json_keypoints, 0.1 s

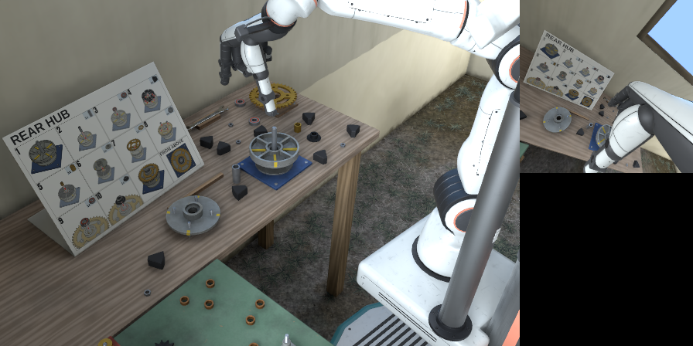R 442 307 364, 0 0 -100, 100 0 0, 97, tips 21 -16 175, 22 143 178, 9 62 105, -14 57 94, -30 55 86. Base. Camera -353 890 957, 61 -47 -64, -62 -78 -1
{"arm": {"points": [441.6, 307.4, 484.4, 383.4, 306.9, 364.3, 500.4, 306.8, 364.5], "thumb": [21.4, -15.8, 175.2], "index": [21.8, 143.2, 177.9], "middle": [8.6, 61.9, 105.4], "ring": [-13.7, 56.5, 93.8], "little": [-29.8, 54.8, 85.8]}, "base": [0.0, 0.0, 0.000]}

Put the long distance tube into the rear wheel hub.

{"arm": {"points": [442.7, 307.4, 484.1, 384.1, 307.1, 364.1, 501.3, 307.1, 364.1], "thumb": [21.2, -15.5, 175.3], "index": [21.6, 148.4, 175.9], "middle": [8.6, 61.8, 105.8], "ring": [-13.8, 56.6, 94.5], "little": [-29.3, 55.2, 85.1]}, "base": [32.1, -38.4, 0.002]}
